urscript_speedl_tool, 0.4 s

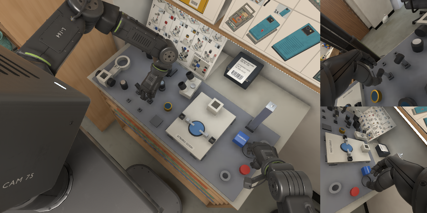R 256 713 141, 0 100 0, 4 0 100, 23, tips 12 22 104, 18 58 105, 3 58 105, -10 58 102, -23 60 92. L -81 781 423, -1 100 0, 68 0 74, 34, tips 13 -16 104, 20 -62 106, 5 -62 105, -8 -34 55, -18 -33 50. Base. Camera 883, -4 91 42, 100 5 0

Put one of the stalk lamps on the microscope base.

speedl(in_tool([0.000, 0.000, 0.000, 0.00, 0.00, 0.00]), a=5) # right
rq_move(180) # right
set_thumb([0.000, 0.000, 0.000]) # right
set_index([0.000, 0.000, 0.000]) # right
set_middle([0.000, 0.000, 0.000]) # right
set_ring([0.000, 0.000, 0.000]) # right
set_little([0.000, 0.000, 0.000]) # right
speedl(in_tool([0.001, 0.001, 0.035, -0.01, 0.01, -0.02]), a=5) # left
rq_move(188) # left
set_thumb([0.000, -0.008, 0.000]) # left
set_index([0.000, 0.017, 0.000]) # left
set_middle([0.000, 0.015, 0.000]) # left
set_ring([0.000, 0.000, 0.000]) # left
set_little([0.000, 0.000, 0.000]) # left
set_base([0.000, 0.000, 0.000])
